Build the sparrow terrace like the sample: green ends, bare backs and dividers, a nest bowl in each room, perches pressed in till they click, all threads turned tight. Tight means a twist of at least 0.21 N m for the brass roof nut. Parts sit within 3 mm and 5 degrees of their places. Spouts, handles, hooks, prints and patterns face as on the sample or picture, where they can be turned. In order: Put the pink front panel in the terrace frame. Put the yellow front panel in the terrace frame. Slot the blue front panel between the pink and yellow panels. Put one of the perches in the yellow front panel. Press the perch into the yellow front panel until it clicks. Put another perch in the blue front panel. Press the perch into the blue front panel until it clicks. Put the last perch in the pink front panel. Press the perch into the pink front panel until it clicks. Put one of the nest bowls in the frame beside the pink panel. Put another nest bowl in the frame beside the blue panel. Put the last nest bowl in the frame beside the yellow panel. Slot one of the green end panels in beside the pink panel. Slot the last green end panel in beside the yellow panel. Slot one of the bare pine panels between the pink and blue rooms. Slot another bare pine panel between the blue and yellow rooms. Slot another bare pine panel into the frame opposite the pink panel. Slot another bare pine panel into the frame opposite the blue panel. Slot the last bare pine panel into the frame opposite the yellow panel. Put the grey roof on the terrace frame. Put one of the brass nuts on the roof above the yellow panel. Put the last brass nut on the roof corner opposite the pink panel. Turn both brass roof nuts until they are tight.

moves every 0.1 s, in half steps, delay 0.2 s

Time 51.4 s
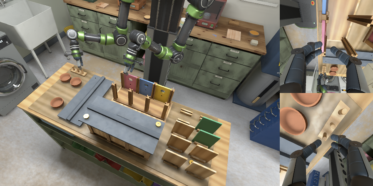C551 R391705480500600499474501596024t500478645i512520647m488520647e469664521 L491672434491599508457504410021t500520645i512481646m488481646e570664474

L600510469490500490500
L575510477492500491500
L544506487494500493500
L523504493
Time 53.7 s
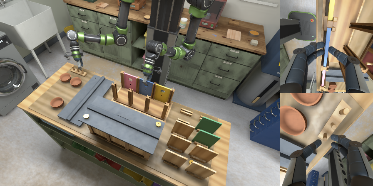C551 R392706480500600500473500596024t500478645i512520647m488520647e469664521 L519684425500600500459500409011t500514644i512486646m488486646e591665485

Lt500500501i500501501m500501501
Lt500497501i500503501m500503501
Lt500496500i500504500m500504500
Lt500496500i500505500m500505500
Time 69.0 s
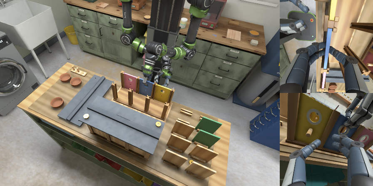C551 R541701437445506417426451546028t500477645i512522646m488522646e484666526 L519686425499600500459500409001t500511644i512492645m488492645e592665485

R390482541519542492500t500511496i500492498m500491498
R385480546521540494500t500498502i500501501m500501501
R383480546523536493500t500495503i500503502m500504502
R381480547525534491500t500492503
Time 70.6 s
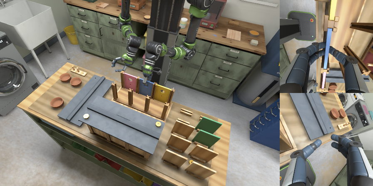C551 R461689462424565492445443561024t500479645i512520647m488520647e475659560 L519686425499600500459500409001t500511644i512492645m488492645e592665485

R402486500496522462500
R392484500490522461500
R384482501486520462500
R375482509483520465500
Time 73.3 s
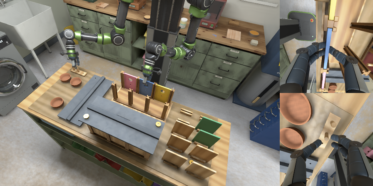C551 R382707484500600499490501600024t500479645i512520647m488520647e464663521 L519686425500600500459500409001t500511644i512492645m488492645e592665485

hold
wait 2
R504510499502500500500
R504522497t500504500i500496500m500496500
R504530497t500502499i500498499m500498499
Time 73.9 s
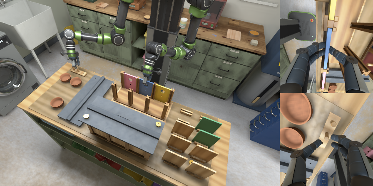C551 R382707484500600499490501600024t500479645i512520647m488520647e464663521 L519686425500600500459500409001t500511644i512492645m488492645e592665485

R504528497t500505499i500495499m500495499
R502526498t500501500i500499500m500499500
R502522498t500503500i500498500m500498500
R502514500t500500501i500500501
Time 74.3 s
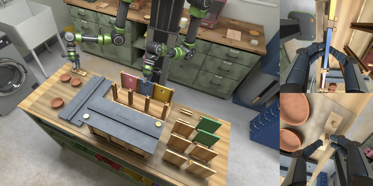C551 R383712483500600500490500600018t500482644i512517646m488517646e464663521 L519686425500600500459500409001t500511644i512492645m488492645e592665485

Rt500501500i500499500
Rt500499500i500501500m500501500
Rt500503499i500498499m500498499
Rt500502500i500497500m500498500
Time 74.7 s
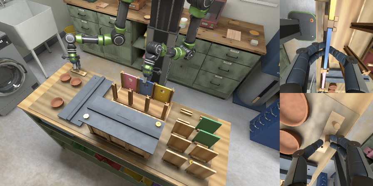C551 R383714483500600500490500600016t500483645i512516646m488516646e465663521 L519686425500600500459500409001t500511644i512492645m488492645e592665485

Rt500503501i500496501m500496501
Rt500503501m500497501
Rt500504500i500496500m500496500
Rt500503499i500497499m500498499
Rt500506498i500494498m500495498
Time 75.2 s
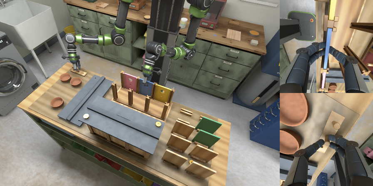C551 R383714483500600500490500600009t500486646i512513647m488513647e465663521 L519686425500600500459500409001t500511644i512492645m488492645e592665485

Rt500504498i500496498m500497499
R502496500t500502499i500497499m500499500
R502488500i500497499
R502478500i500496499
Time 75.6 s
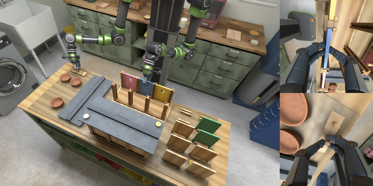C551 R383714483500600500490500600005t500489645i512512647m488509646e465663521 L519686425500600500459500409001t500511644i512492645m488492645e592665485

R502464500502498502500t500503499m500499499
R504456501504496501500
R509466502511490504500
R515480503518482509500m500499500
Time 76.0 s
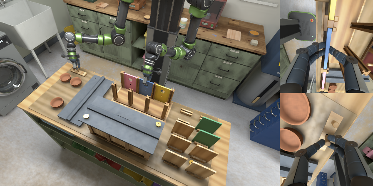C551 R383710483500600501489499599005t500489645i512511647m488509645e464663521 L519686425500600500459500409001t500511644i512492645m488492645e592665485

R521494502525474511500
R525498501529470512500
R525498503531468512500
R525496503531468514500
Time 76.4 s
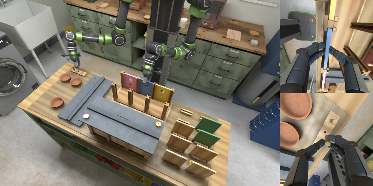C551 R385707484494599512479487597005t500489645i512512647m488509645e465663520 L519686425500600500459500409001t500511644i512492645m488492645e592665485

R527490503532470516500
R531484504532470516500
R533474503532470516500
R535470503532470518500
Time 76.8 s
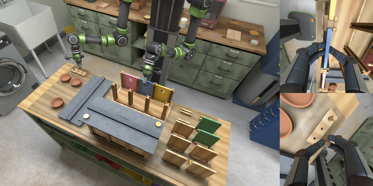C551 R389706484481594528463467587005t500489645i512512647m488509646e469664519 L519686425500600500459500409001t500511644i512492645m488492645e592665485

R535464501532470518500
R535462501531472520500
R536454499527472523500
R540450498526470525500
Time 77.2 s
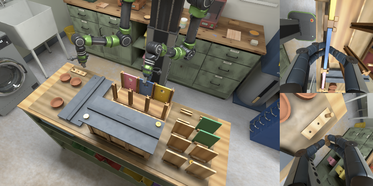C551 R395700485465584541453447570005t500489645i512512647m488509646e475665520 L519686425500600500459500409001t500511644i512492645m488492645e592665485

R544440495522470526500
R547436492520470529500
R547434488518470529500
R544434487516468529500i500495498
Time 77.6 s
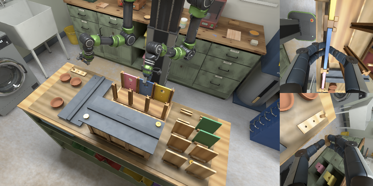C551 R401691485445571544451430552005t500489645i512512647m488509646e483666524 L519686425500600500459500409001t500511644i512492645m488492645e592665485

R540438486516466527500
R535444483516464527500
R531452479517464523500t500502500
R528456476519462521500
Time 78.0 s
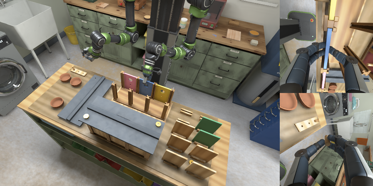C551 R408679482425555537456417535005t500489645i512511647m488509646e489665531 L519686425499600500459500409001t500511644i512492645m488492645e592665485

R525460474518462519500
R523462473518462519500
R523464471520462518500
R523468471520462518500
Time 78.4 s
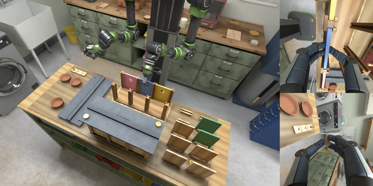C551 R413671478412541523462409516005t500488645i512511647m488509645e491665538 L519686425499600500459500409001t500511644i512492645m488492645e592665485

R525472470522462516500
R525476470524462516500
R524476469526462515500
R524478469526464515500
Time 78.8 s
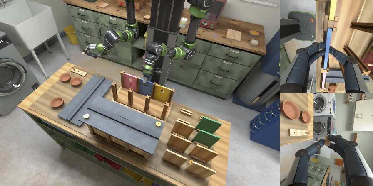C551 R417665472405530506470405497005t500488645i512511646m488509645e491664543 L519686425499600500459500409001t500511644i512492645m488492645e592665485

R524480469526464515500
R526482468528466515500
R528486470528466517500
R530488469530466516500
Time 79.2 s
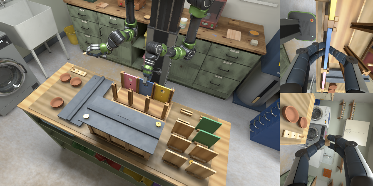C551 R421661466403521488482405476005t500488645i512511646m488509645e489663546 L519686425499600500459500409001t500511644i512492645m488492645e592665485

R531490471530468516500
R531490471530468516500t500504499i500496499m500498500
R531492471530468516500 Lt500471482i500520490m500521489
R531494471532470516500
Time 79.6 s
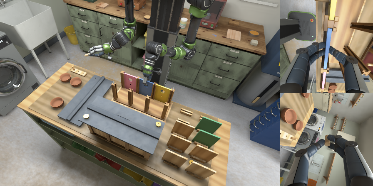C551 R426659460405515472498410457005t500488645i512511647m488509645e487663549 L519686425499600500459500409001t500511644i512492645m488492645e592665485

R533496473532470516500
R534498475532470516500t500503499
R536500476532472518500t500502499i500496499
R536500476532472518500
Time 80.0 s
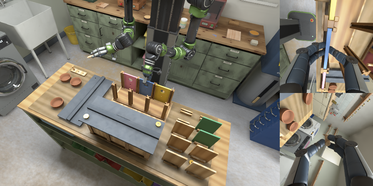C551 R432658455411513457516420442004t500489645i512511647m488509646e485662551 L519686425499600500459500409001t500510644i512492645m488492645e592665485

R536502478534474517500m500499499
R536502478534474517500i500497499
R537504480535474519500
R537506482535476519500i500496499
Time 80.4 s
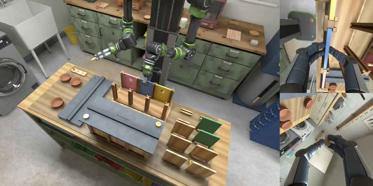C551 R438658451418514445535436432004t500489645i512511647m488509646e482662552 L519686425499600500459500409001t500510644i512492645m488492645e592665485

R538508484535476521500
R536508486533478520500i500496498
R525506491523484514500
Rm500499500
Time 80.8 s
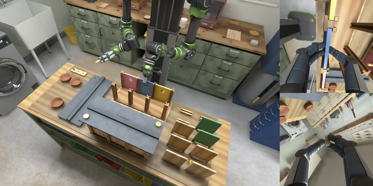C551 R445659447425517436553457427004t500489645i512511647m488509645e479662552 L519686425499600500459500409001t500510644i512492645m488492645e592665485

R504500499t500503499
Rt500504499i500496499
hold
R502500500502500502500m500498499
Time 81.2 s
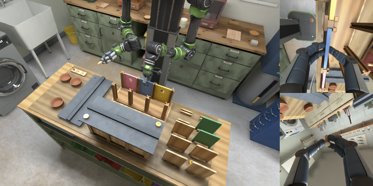C551 R447660447427518434558465427004t500489645i512511647m488509646e478662552 L519686425499600500459500409001t500510644i512492645m488492645e592665485

R513502495512494508500t500503499i500495498
R525506493524486516500t500502499i500496498m500499499
R535508493533482520500m500499500
R538510494535482523500i500497499
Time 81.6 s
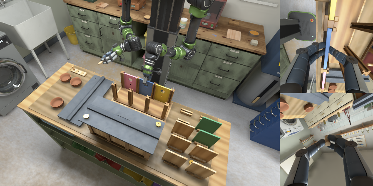C551 R448660446428519433560469426004t500489646i512511647m488509646e478662552 L519686425499600500459500409001t500510644i512492645m488492645e592665485

R538510494536482525500i500496499
R536512495536482525500t500503499
R536512497536482525500
R536512499534484528500t500502499
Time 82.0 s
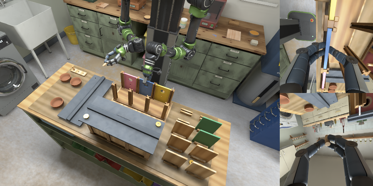C551 R455662445433524430571494430004t500489645i512511647m488509646e475662551 L519686425499600500459500409001t500510644i512492645m488492645e592665485

R537510501534486528500
R537510501535486530500
R535510503535488530500
R536510505533488530500
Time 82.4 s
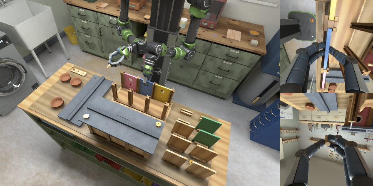C551 R461664445435528429576521439004t500489645i512511647m488509646e472662550 L519686425499600500459500409001t500510644i512492645m488492645e592665485

R536510505533488530500
R536508507533490532500
R536508507531490532500
R537508509530492535500
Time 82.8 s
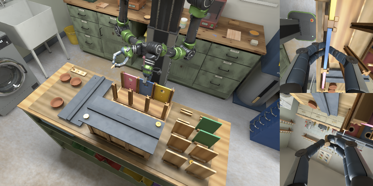C551 R468666446435530430574547451004t500488645i512511647m488509646e470662548 L519686425499600500459500409001t500510644i512492645m488492645e592665485

R537508511530492535500
R537506513530494537500
R537506513528494537500
R537506513526494538500
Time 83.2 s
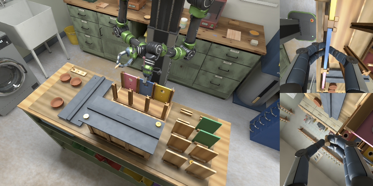C551 R474667448432529433563569465004t500488645i512511647m488509646e468662546 L519686425499600500459500409001t500510644i512492645m488492645e592665485

R542506514524494538500
R544504515525496540500
R546504517523496540500
R546504517521498541500
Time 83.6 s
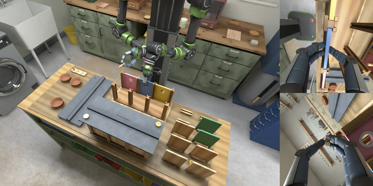C551 R481668450428523435546587480004t500488645i512511647m488509646e467662543 L519686425499600500459500409001t500510644i512492645m488492645e592665485

R548508517519496543500
R550510516517496543500
R556514515515494544500
R562518512513492544500
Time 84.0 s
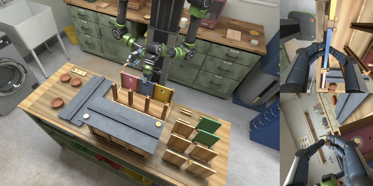C551 R489669453424512436522597492004t500488645i512511647m488509646e467663539 L519686425499600500459500409001t500510644i512492645m488492645e592665485

R568522511511490545500
R571528510511488543500
R577538505510484541500
R577550498512482538500t500504499m500498499
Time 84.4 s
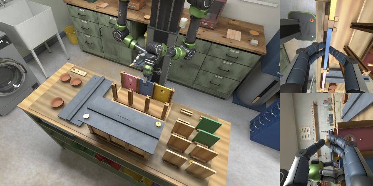C551 R500672456426496432495600500004t500488645i512511647m488509646e469664535 L519686425499600500459500409001t500510644i512492645m488492645e592665485

R576570484516476529500i500495498
R572588471520470518500
R567600460522466508500
R560602455521466502500t500503499i500496499
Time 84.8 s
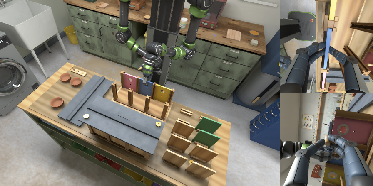C551 R514681455437487423473596506004t500489645i512511647m488508646e474665530 L519686425499600500459500409001t500510644i512492645m488492645e592665485

R551592459520470498500t500502499m500499500
R539576463518476498500i500497499
R524552469512484498500m500501500
R510532469508490498500t500501500
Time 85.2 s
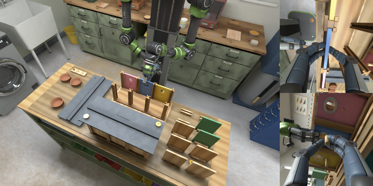C551 R525698447453495412469594511004t500489646i512511647m488508646e482666527 L519686425499600500459500409001t500510644i512492645m488492645e592665485

R498516470
R490506471t500502499m500499500
R492500479t500503499
hold
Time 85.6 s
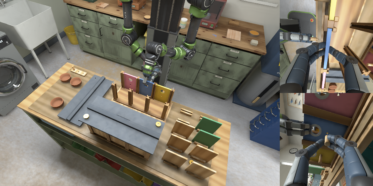C551 R527704441458499409469594514005t500488646i512511647m488509646e486666525 L519686425499600500459500409001t500510644i512492645m488492645e592665485

Ri500496499
R500500500i500497499
Rt500502499
hold
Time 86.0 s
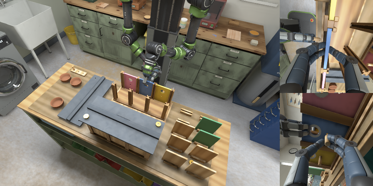C551 R526704439459500409469594514005t500488646i512511647m488509646e486666525 L519686425499600500459500409001t500510644i512492645m488492645e592665485

Rt500501500i500498499m500501500
hold
Rt500502499i500497499
Rm500499500
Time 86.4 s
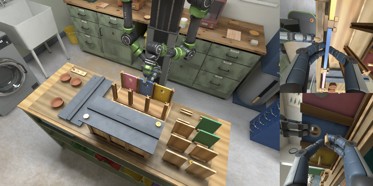C551 R526704439459500409469594514005t500488646i512511647m488509646e486666525 L519686425499600500459500409001t500510644i512492645m488492645e592665485

Rt500502499
R498500500t500503499i500496498
hold
R498502500m500499499
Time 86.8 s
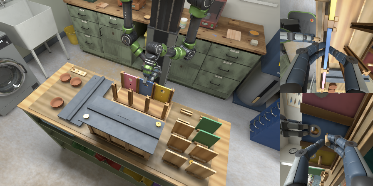C551 R526704439459500409469594514005t500489645i512512647m488509646e486666525 L519686425499600500459500409001t500510644i512492645m488492645e592665485

Ri500496499
hold
Rm500498500
Rt500504499
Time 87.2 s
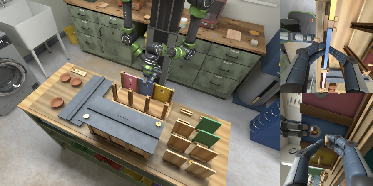C551 R525705439459500409469594514004t500489645i512511647m488509646e486666525 L519686425499600500459500409001t500510644i512492645m488492645e592665485

R499498496502500500500i500495498m500498499
R496498489504502499500t500503499i500496498
R495498485506502499500t500502499i500496499m500499499
R492498483505502497500i500497499
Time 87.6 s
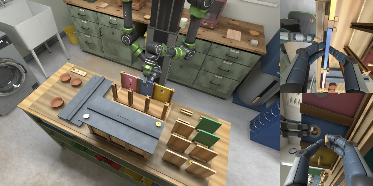C551 R525704439459500409469594514004t500489645i512511647m488509646e486666525 L519686425499600500459500409001t500510644i512492645m488492645e592665485

R493498485505502497500
R493498485i500496499
R495498487
R496500489
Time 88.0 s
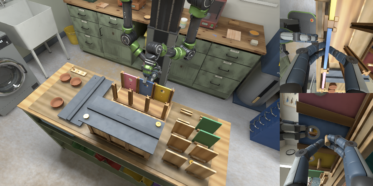C551 R524704436457504410471594518004t500489645i512511647m488509646e485666525 L519686425499600500459500409001t500510644i512492645m488492645e592665485

R496500491
hold
hold
hold
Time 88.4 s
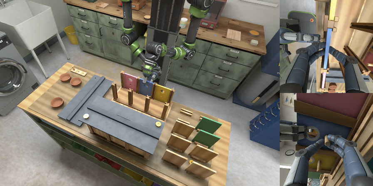C551 R523704434457504410471594518004t500489645i512511647m488509646e485666525 L519686425499600500459500409001t500510644i512492645m488492645e592665485

Rt500501500i500498499
Rt500500501i500499500m500499500
Rt500498500i500502500m500502500
Rt500497500i500503500m500503500
Rt500496499i500505500m500505500
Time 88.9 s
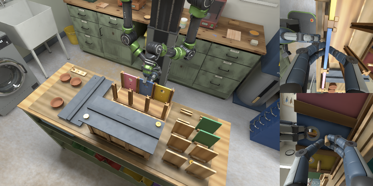C551 R523704434457504410471594518005t500488646i512511647m488509646e485666525 L519686425499600500459500409001t500510644i512492645m488492645e592665485

Rt500492500i500509500m500510501
hold
R500500500i500505499 Li500521490m500522488
Ri500501499
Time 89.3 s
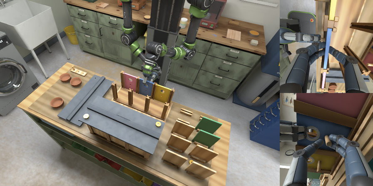C551 R523704434457504410471594518017t500482646i512518647m488515646e485666525 L519686425499600500459500409001t500510644i512492645m488492645e592665485

hold
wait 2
R508500517t500492500i500508500m500508500
R515502534
R515510542498498500500
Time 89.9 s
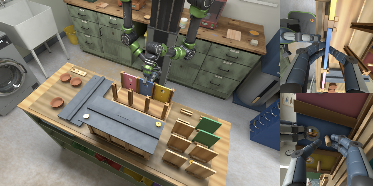C551 R523704434457504410471594518024t500479646i512520647m488520647e485666525 L519686425499600500459500409001t500510644i512492645m488492645e592665485

R507522535496498503500m500504500
R497534523495498503500
R488540513495498503500
R488534502
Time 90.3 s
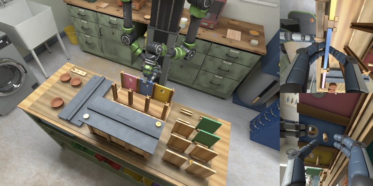C551 R525707440458503409470594517039t500471646i512528647m488527647e485666525 L519686425499600500459500409001t500510644i512492645m488492645e592665485

R487522497
R491510487498500500500
R491502484
R492500481
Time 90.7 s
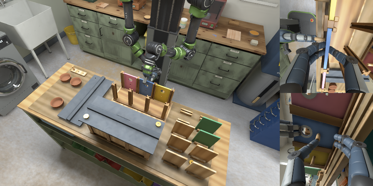C551 R523712441459500409469594514040t500471646i512528647m488528647e489665523 L519686425499600500459500409001t500510644i512492645m488492645e592665485

R489500476
R486500472
R486502470
R486502470
